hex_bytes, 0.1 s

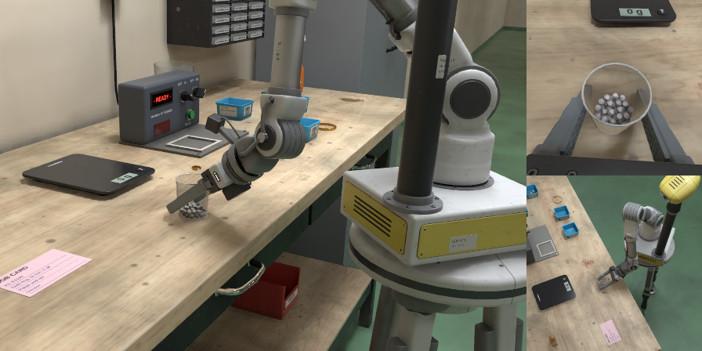R -121 403 1034, -65 62 44, 56 0 83, 56. Camera 427, 1 32 95, 100 -4 0

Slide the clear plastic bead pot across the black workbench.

8028B98067C57FE83C560
